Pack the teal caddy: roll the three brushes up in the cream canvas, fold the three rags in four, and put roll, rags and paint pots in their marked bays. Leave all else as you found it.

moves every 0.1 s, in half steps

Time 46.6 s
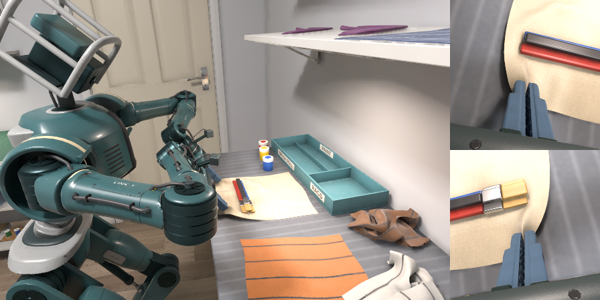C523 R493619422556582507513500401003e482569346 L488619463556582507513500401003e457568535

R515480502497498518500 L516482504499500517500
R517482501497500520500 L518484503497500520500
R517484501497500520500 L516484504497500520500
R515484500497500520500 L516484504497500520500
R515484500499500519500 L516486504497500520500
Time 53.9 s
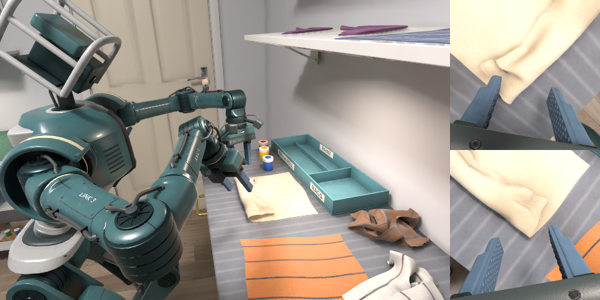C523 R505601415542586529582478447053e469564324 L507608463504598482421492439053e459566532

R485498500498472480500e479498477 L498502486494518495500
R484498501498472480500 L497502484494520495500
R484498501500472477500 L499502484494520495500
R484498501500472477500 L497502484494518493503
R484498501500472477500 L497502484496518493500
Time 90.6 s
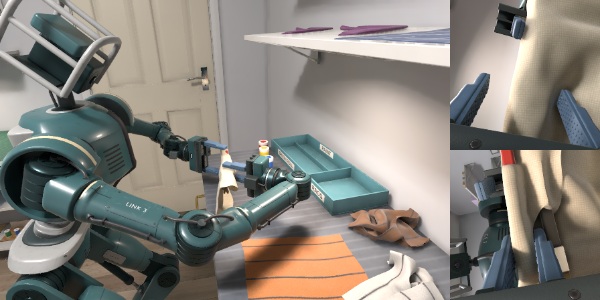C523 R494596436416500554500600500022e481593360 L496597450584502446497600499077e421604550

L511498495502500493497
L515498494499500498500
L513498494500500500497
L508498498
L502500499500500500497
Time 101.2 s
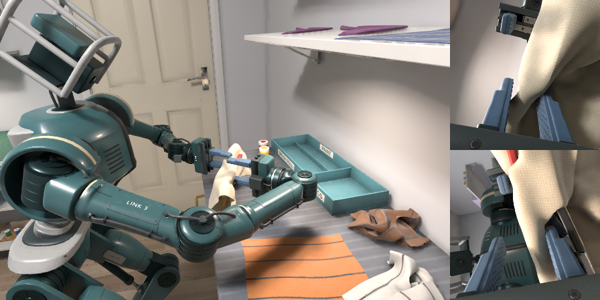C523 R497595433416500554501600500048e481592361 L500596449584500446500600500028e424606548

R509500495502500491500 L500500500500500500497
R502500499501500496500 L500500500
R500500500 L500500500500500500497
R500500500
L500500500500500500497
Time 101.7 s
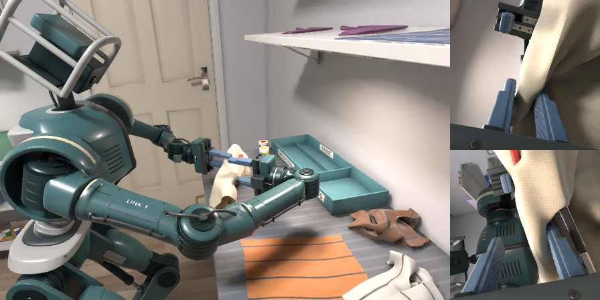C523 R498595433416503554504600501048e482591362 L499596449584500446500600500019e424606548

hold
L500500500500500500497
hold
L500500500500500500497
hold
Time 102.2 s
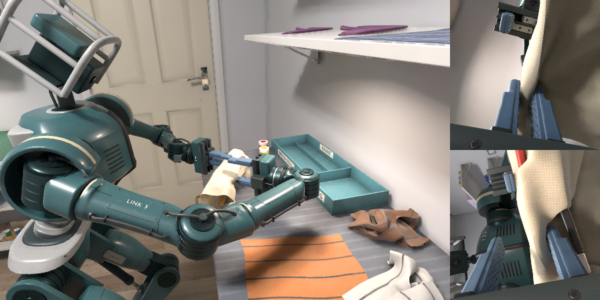C523 R498595433416503554504600501048e482591362 L500596449584500446500600500013e424606548

L500500500500500500497
hold
hold
hold
hold
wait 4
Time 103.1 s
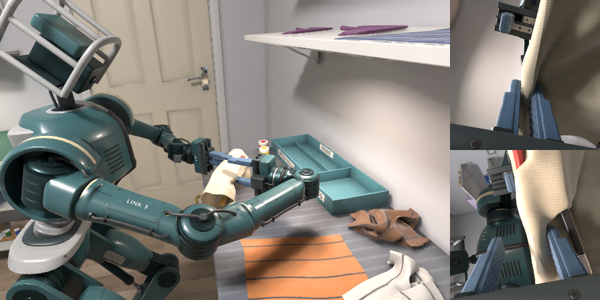C523 R498595433416503554504600501048e482591362 L500596449584500446500600500011e424606548

R500504500 L502504501500496500500
R500510500 L504508501500490500500
R500512500 L504510501500488500500
R500510500 L504510501500488500500
R500510500 L504510501500488500500
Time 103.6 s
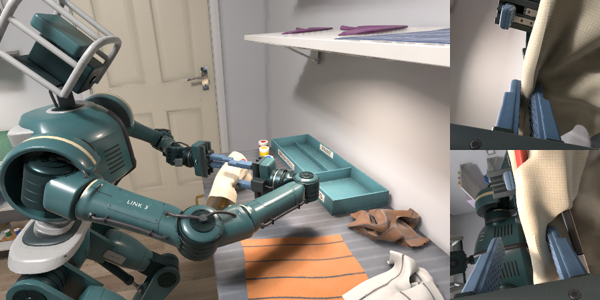C523 R498598433416503554504600501048e482592362 L501599449589500454500600500011e424610545

R500512500 L504510501500488500500
R500512500 L504510501500490500500
R500510500 L502510501500490500500
R500510500 L502510501500488500500
R500510500 L504510501500488500500
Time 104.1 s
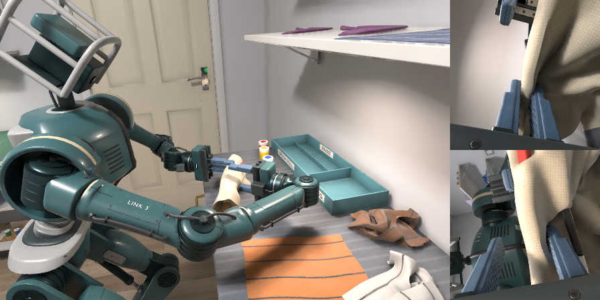C523 R498601433416503554504600501048e481593363 L502602449593500464500600500011e425615540

R500512500 L504510501500488500500
R500512500 L504510501500488500500
R500510500 L504510501500488500500
R500510500 L504510501500490500500
R500510500 L502510501498490501500
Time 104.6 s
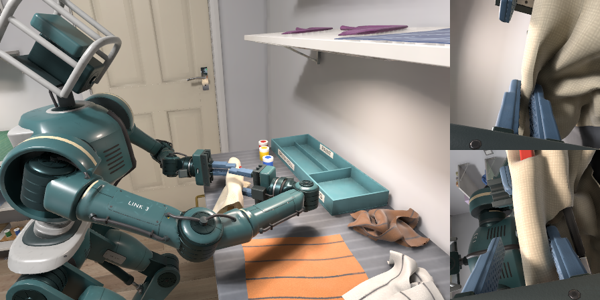C523 R498604433416503554504600501048e481594364 L503604449597500474500600500011e425620535

R500510500 L502510501500490500500
L502506499500492500500
R500502500
hold
hold
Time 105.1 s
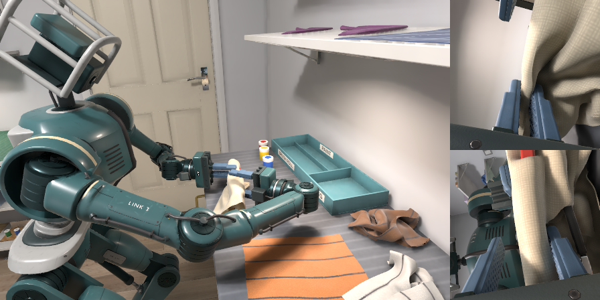C523 R498605433416503554504600501048e481595364 L503605449598500479500600500011e425622532

hold
R504504501500500494500 L506504500498500509500
R511508503502500485500 L511508503497500518500
R516510504503500480500 L511508503497500520500
R515512502503502480500 L511508501497500520500
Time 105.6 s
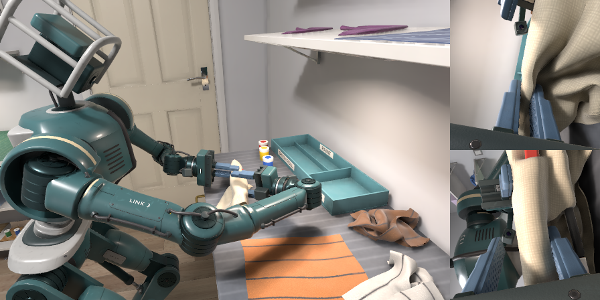C523 R501607433416512554515599502048e482593366 L505607450597512478488599498011e428621531

R513512502503500480500 L511508501497500520500
R515510502503500480500 L511510503497500520500
R514510504503500480500 L511510503497500520500
R515510502503500480500 L511510501498500521500
R515510502503500480500 L511510501496500522500
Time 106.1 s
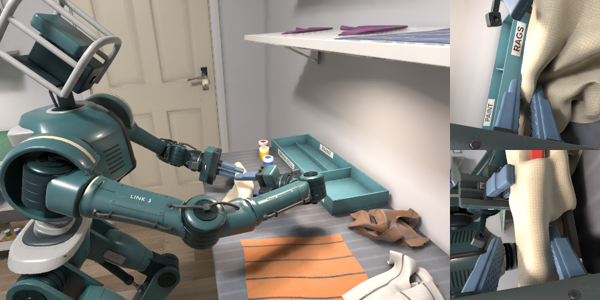C523 R505610434420525554533594505048e483590368 L508610450593530478469595496011e433618531

R513512502503502480500 L509510502496500520500
R513512502501502481500 L509512502497500520500e521484500
R515512502501500481500e503482497 L511512501497500520500
R515512502503500480500 L511512503498500521500
R515510502503500480500 L509512502498500521500
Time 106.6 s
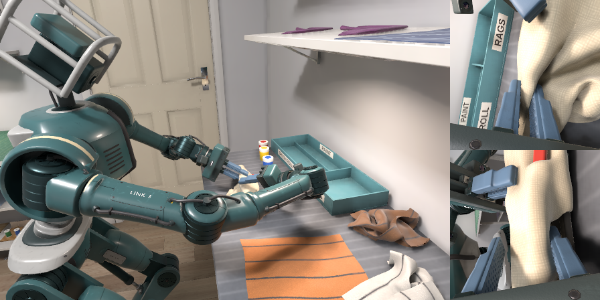C523 R508613434425537555548587506048e484587367 L511612451586545477453588494011e438615530

R513512502503500480500 L509512502497500520500
R513512502503500480500 L509512502497500520500
R515510502503500480500 L509516502496500522500
R515510502503500480500 L509516502496500522500
R515510502503502480500 L509516502497500520500
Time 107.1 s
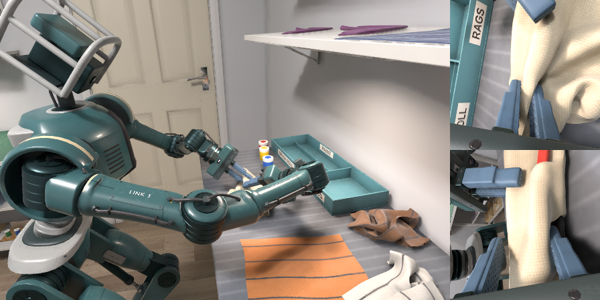C523 R512616435433549556563577509048e484586366 L513616451576561475436576492011e442612529

R515510502503502480500 L509518502497500520500
R513510502502500479500 L507518502498498521500
R513510502503500480500 L506516500497500520500
R508506500503500489500 L504510499497500511500
hold
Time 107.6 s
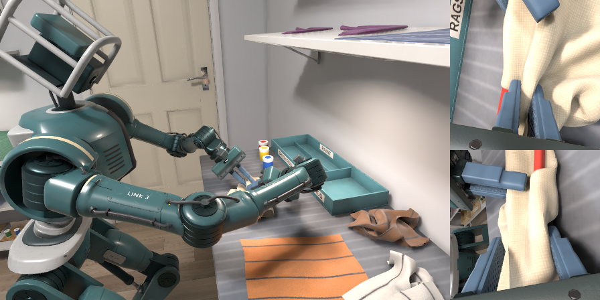C523 R515618435442558557575565510048e484585363 L515621451565572474424565490011e445611527

hold
hold
R505498496499500496503
R512496492498498492505
R516496491499498490500
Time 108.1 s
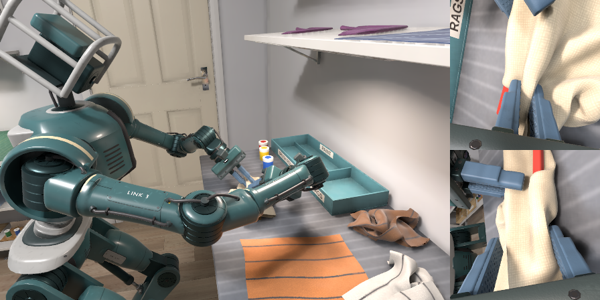C523 R517618434444561556578562510053e484584363 L515621451565572474424565490011e445611527

R514498492499498490503
R516498489499498490500
R516496489499498488500
R514488485494498481500
R515480479490496474500
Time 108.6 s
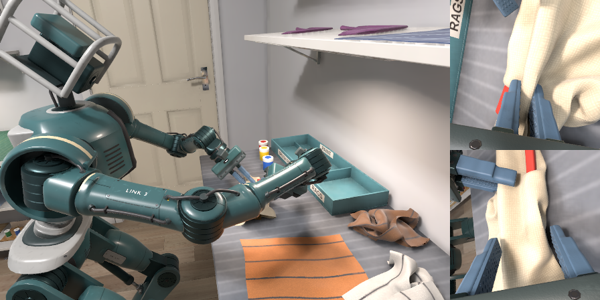C523 R521616431452570553586551511056e485581361 L515621451565572474424565490011e445611527

R514476475489494470500
R515474475491494469500e499466467
R515474475491494469500
R514476477490494472500
R509486487493496483500
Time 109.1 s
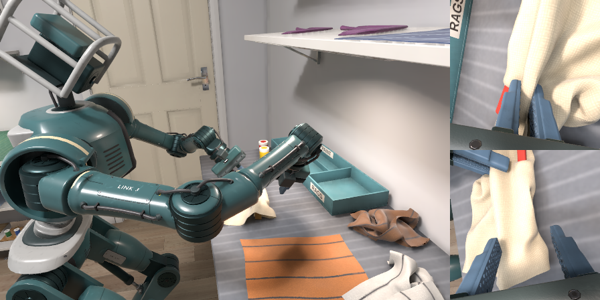C523 R525609424471585544596527512056e484573353 L515621451565572474424565490011e445611527

R503494497498498494500
hold
R500500500
hold
L500500500500500500515
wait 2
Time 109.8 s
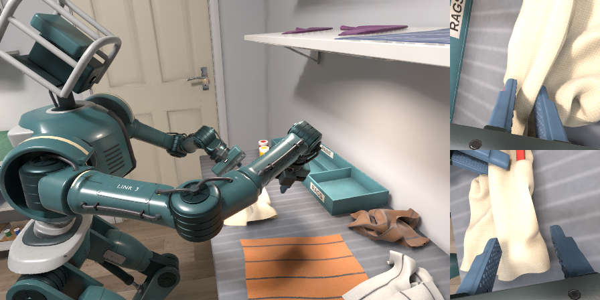C523 R526609424471585543596526513056e484573353 L515621451565572474424565490025e445611527

hold
hold
hold
hold
hold
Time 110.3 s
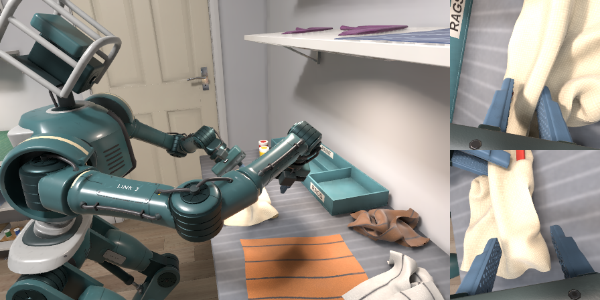C523 R526609424471585543596526513056e484573353 L515621451565572474424565490026e445611527

L500502500
hold
hold
hold
hold
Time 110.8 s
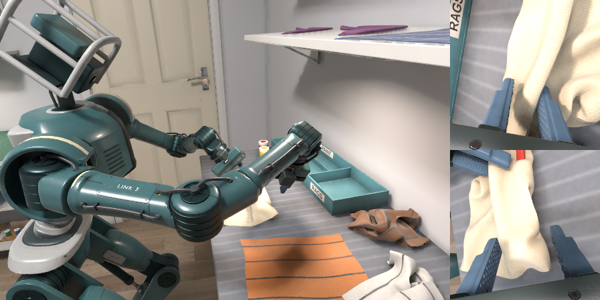C523 R525609424471585543596526513056e484573353 L515621451565572474424565490026e445611527

R498496494494500495500 L495494504
R496492487488498489500 L491488505
R495490485486496487500 L489486505
R495492485486496487500 L489486505
R495492485488498487500 L487486506
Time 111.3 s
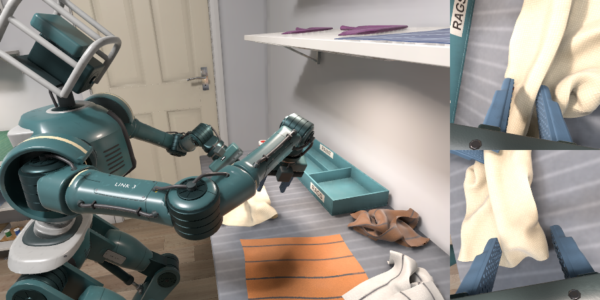C523 R525608421477591536597520512056e483569350 L513619452565572474424565490026e444610528

R495490483488498487497 L488486508501500504503
R492490479486498489500 L486480525504498513500
R489490476486498489497 L486472546505496524500
R489490476486498489500 L487470554507494529500
R488490474486498489497 L487470554507494529504
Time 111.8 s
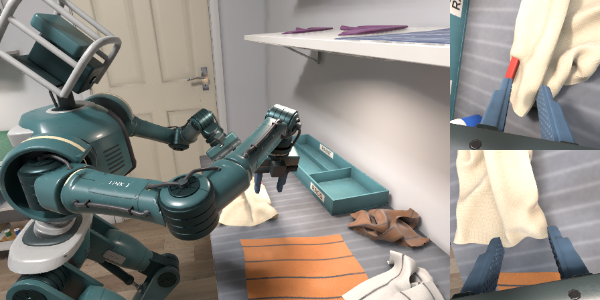C523 R523605416488596524599510513050e482566346 L509613459556580477417555490029e447604531

R487490477486500489500 L485470555507494529500
R488490474486500489497 L485468555507494529503e515452516
R488490474486498489500 L485468555507494529500e512440526
R489490478487498491500 L486470550504496528500e507434529
R492494488492500494500 L491482532503498518500e502456520
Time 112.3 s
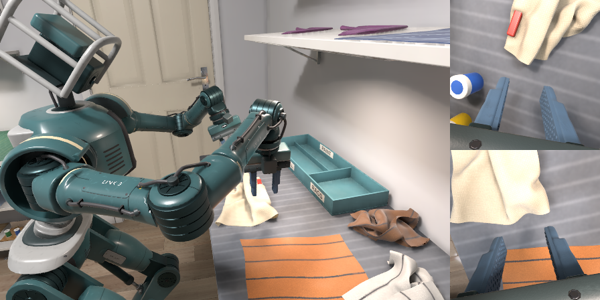C523 R519602408498599510599500513044e480562341 L504603476530594485405529488036e450590537

L497494511
hold
hold
R465516508496512501500e496498495 L492518465505508511503e521480486
R430534519492526502503e495504489 L484534432512518519505e542458467
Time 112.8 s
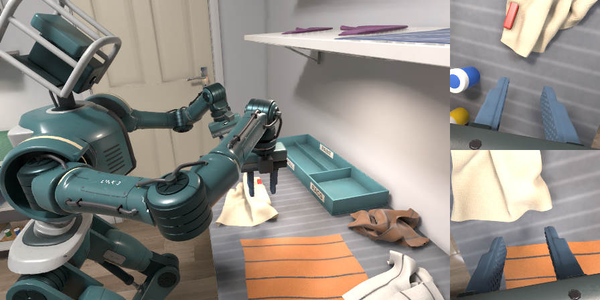C523 R516603409499600508600500509044e479562340 L503604474524596487403523491039e452586537

R418542520492530502500e498510492 L481536420515520523500e550448456
R419542522492530502500 L479536423515520523500e549452446
R419542522492530500500 L480536425513520523500e546460438
R425540520494528502500 L481536428513520521500e541472434
R454534514496518501500 L489532455508512512500e524488455
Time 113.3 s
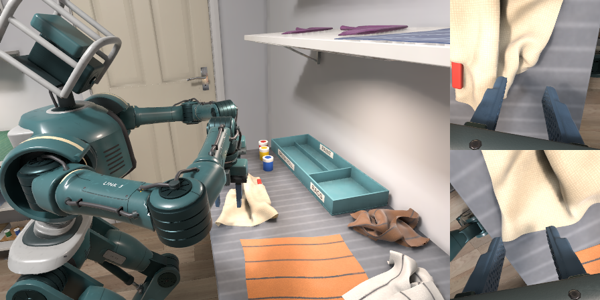C523 R494614414500600500598500481047e480565341 L498614453502600499401502512041e464575521

R483528507 L497526482501504504503e508504483
R497526503 L501524496
R501524502 L501526496500500500500
R501526502 L501526496
R499526504 L501526496
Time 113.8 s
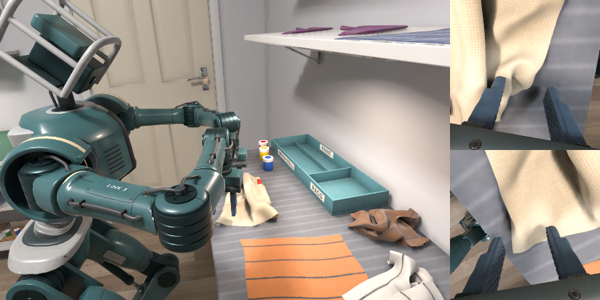C523 R492622416500600500598500478047e480568342 L497621451500600500401500513044e465577519

R501524504 L501524496
R501522502 L499524496
R500516500 L499516498
hold
R500500500
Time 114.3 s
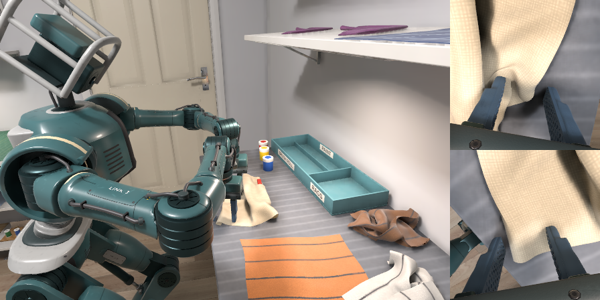C523 R492626416500600500598500479047e480571342 L498626450500600500401500513044e465579518

hold
R500500500500500500492 L499504498500500500495
hold
hold
hold
R500500500501500502495 L498504501499500502495
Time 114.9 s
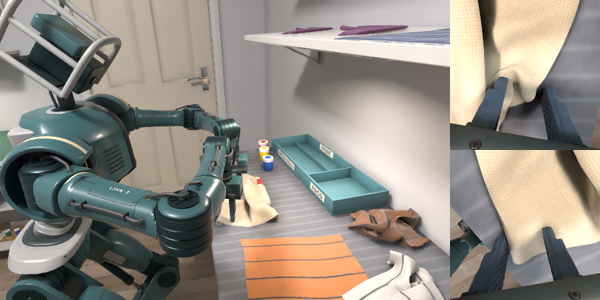C523 R492626416500600500598500479039e480571342 L498626450501600501401501513039e465579518

hold
hold
hold
hold
hold
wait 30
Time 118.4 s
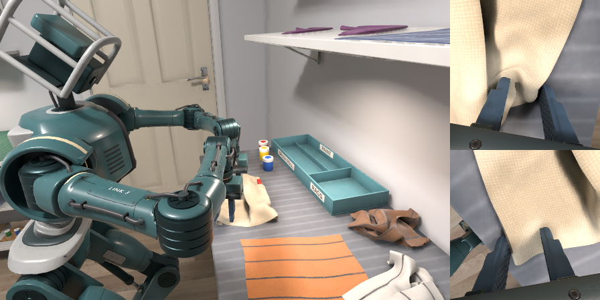C523 R492626416500600500598500479034e480571342 L498626450501600500401501513035e465579518

hold
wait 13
R500500500500500500493 L498504501501500502494
hold
hold
hold
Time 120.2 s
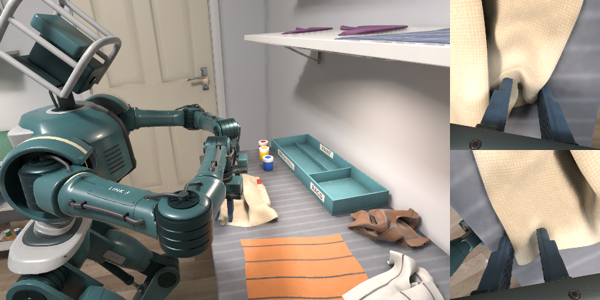C523 R492626416500600500598500479028e480571342 L498626450501600500401501513029e465579518

R500500500500500500496 L496504501499500502493
hold
hold
hold
R500500500500500500494 L498504501501500502495
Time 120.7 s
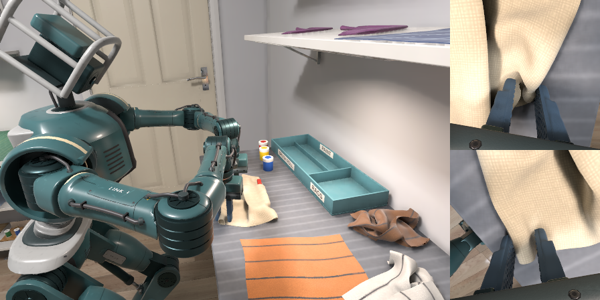C523 R492626416500600500598500479019e480571342 L498625450501600500401501513019e465580519

hold
hold
hold
R502500499500500500496 L498504501500500500494
hold
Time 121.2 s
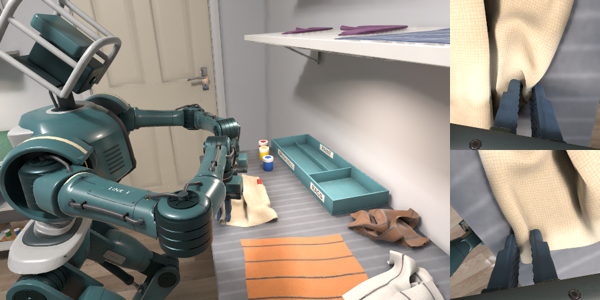C523 R492626416500600500598500479014e480571342 L498625450501600500401501513014e465579518

hold
R500500500500500500493 L498506501501500502493
R500500500500500500493 L498506501501500502493
R500500500500500500494
R500500500500500500494
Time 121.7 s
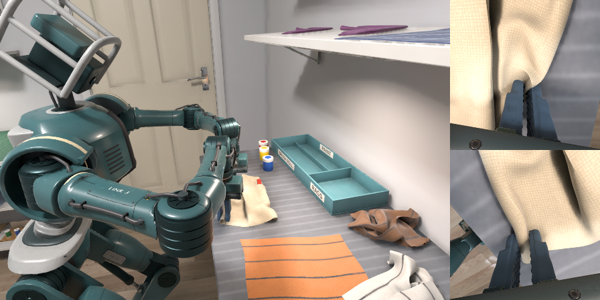C523 R492626416500600500598500479011e480571342 L498625450501600500401501513007e465579518

R500500500500500500494
R500502500500500500495
R500502500500500500495
R500502500500500500495
hold
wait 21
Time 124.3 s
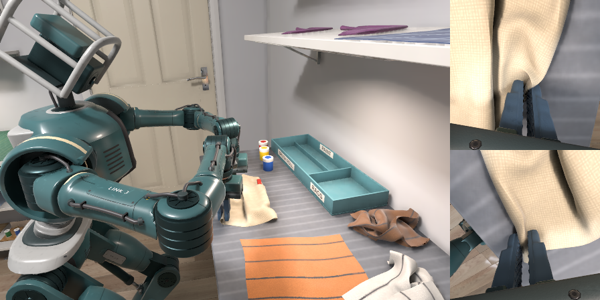C523 R492626416500600500598500479009e480571342 L498625450501600500401501513007e465579518

hold
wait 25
R504486501499498496500 L500492500500500500500
R508468500498496494500 L502478501501498496500
R506460500498494492500 L507468502500496492495
R506458500498494492500 L507466502500494492500
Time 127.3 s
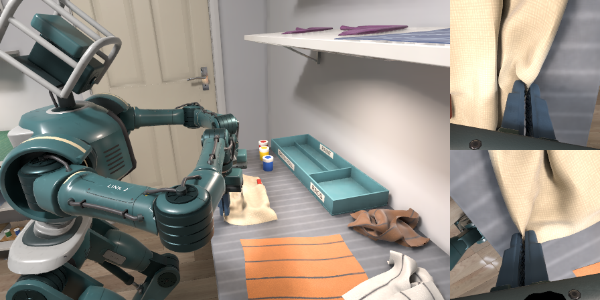C523 R493620416504600499598496481003e480568342 L498621450504600500401504511004e465578519

R508458500498494492500 L506466505500494492500
R510460499498494492500 L507466504500496492500
R517460501500492492500 L514468504500496492500
R528460502499492490500 L521468506499496490500
R532460503499492488500 L523470508499494490500
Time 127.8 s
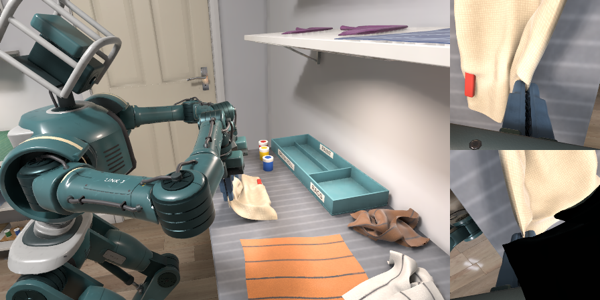C523 R496610416511599499599489487003e481562343 L501613451511599500401511507003e465573520

R530460504499490488500e500470506 L523470508499494490500
R530462504499490488500 L523468506500496487500
R532462503499490488500 L523468508500496487500
R532460501499492490500 L521470508500494487500
R532462501499492490500 L523472508500494487500
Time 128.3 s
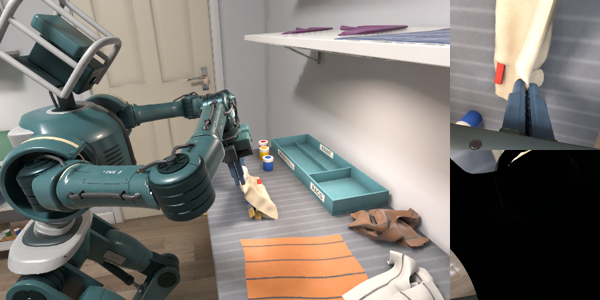C523 R505599417522598499597478496003e481555345 L507604452522598499402522503003e465569521

R538470503499494488500 L528478509501496489500
R543482504500496485500 L532486509501496489500
R545488503500496487500 L536490508500496487500
R545486503500496487500 L534490509502496487500
R545486503499498488500 L534490509503496489500
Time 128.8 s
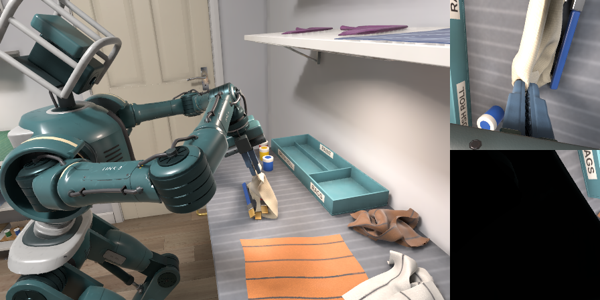C523 R516593419532595501595468501003e481553346 L515599454533594500406533499003e465566521

R545486503499498488500 L534492509501496489500
R547486503500496487500 L534492509500496487500e500490500
R547486503500496485500 L534490509502496487500
R545486503500498485500 L534490511502496487500
R542488502500498487500 L532492509501496489500
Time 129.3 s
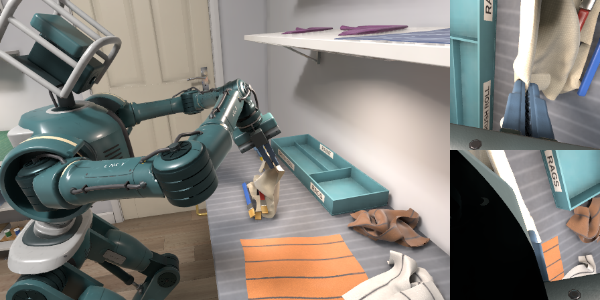C523 R529588421544590503590456505003e482552349 L526595456544590502410544496003e466564520

R527492500 L519496509502496493500
L507500504
hold
hold
hold
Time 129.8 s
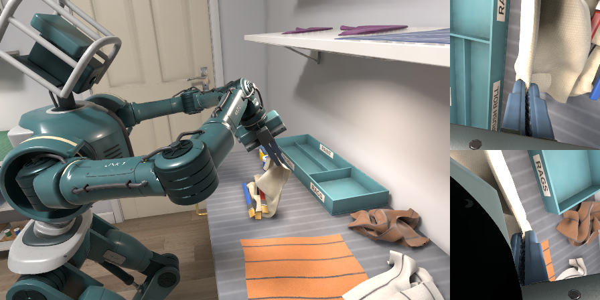C523 R533587421546589503588453506003e482552350 L528594456547588503412547495003e466564520

hold
hold
hold
hold
hold
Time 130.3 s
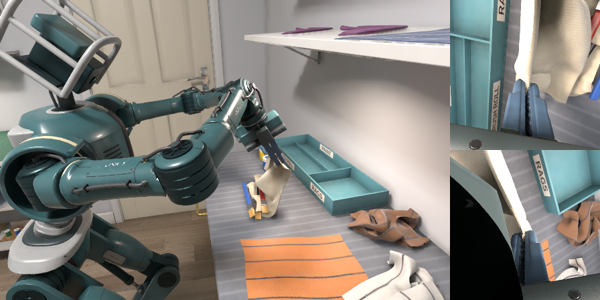C523 R533587421546588503588453506003e482552350 L528594456547588503412547495003e466564520

hold
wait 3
R522494498499500496500 L514498519501498498500
R543488498500498492500 L527492534503496495500
R551486497500498492500e500490506 L533490542502494493500
R553484495500498492500 L534490544502492493500
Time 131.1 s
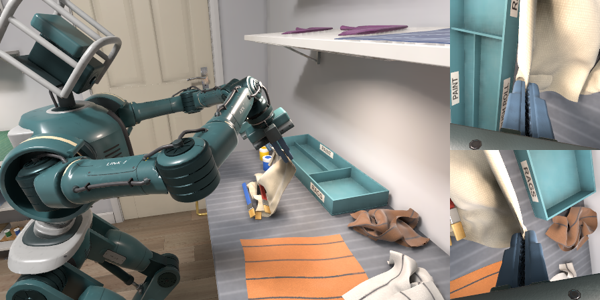C523 R539586423550587505586450508003e483552352 L533592460551586502414551494003e465564521

R553482490499498490500 L533490547504492493500
R554484486499500490500 L532494553507492494500
R558484483499500490500 L534494557507490494500
R557488481497502490500 L533496555507490494500
R553504482497504490500 L534512544507492494500
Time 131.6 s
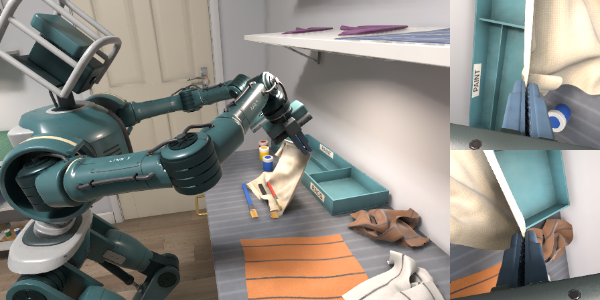C523 R552582424555583510582444512003e484552356 L542588468557582504419557490003e464563523

R551522483499506490500 L533528534507494494500
R551532483499506490500 L534536530507494494500
R544536495499502490500 L534534515504498493500
R544536495499504490500 L534532515504498493500
R544536493499504490500 L532532516502498493500
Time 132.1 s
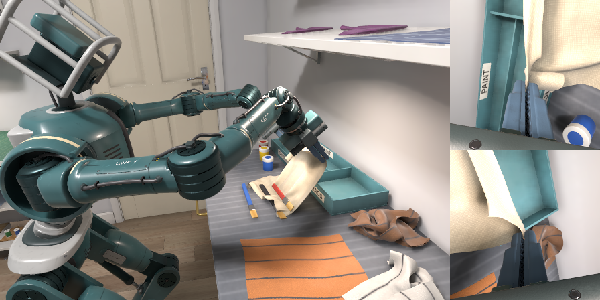C523 R563589424561578510578438511002e485557359 L551594472562578507423563490003e465567522

R544536493499504490500 L532534516502498493500
R540536494498504492500 L530534516505498494500
R516536491498504499500 L512536513502498501500
R490538486497504505500e499508490 L492538509500498508500e499508502
R478540483497504509500e498506486 L481538508501498510500e496506507
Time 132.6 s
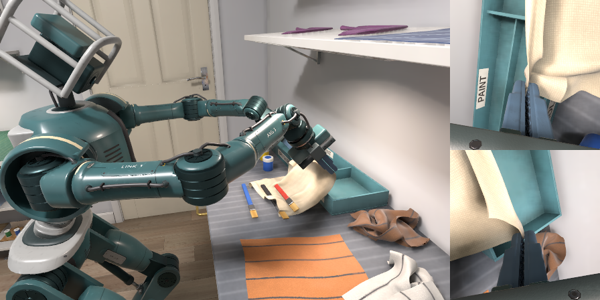C523 R569599425564577509576436511002e486562362 L556603473564576507424564490003e465571521

R479540485497502509500 L479540506501498512500
R479542485497502511500 L481540506501498512500
R476542484497504511500 L481540506501498512500
R477548486498504513500 L481544506500498515500
R480556487496504516500 L481548508499498517500
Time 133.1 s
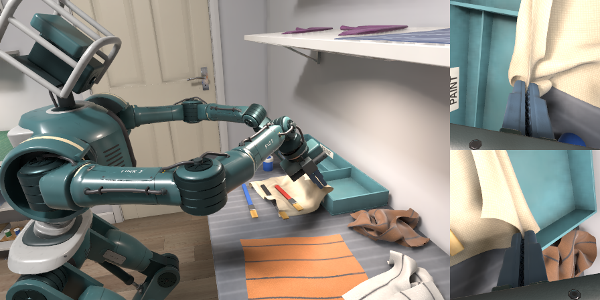C523 R562610424555583509582444511002e486565359 L551613473556583506418556490003e465574521

R483560486494504516500 L483548505499498519500
R484556488496502514500 L483544507501498516500
R490536488497502509500 L488530508501498510500
R497514490
hold
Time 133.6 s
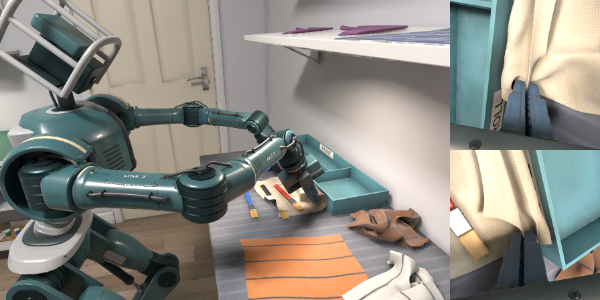C523 R558620423547588507587453512002e486570361 L548621472547588505413548489003e465577520

hold
R502504491498502501508 L500504506502498501510
R501504496 L501504504502498501507
R501502502498502501518 L499504498502498501517
R498502509 L500500492
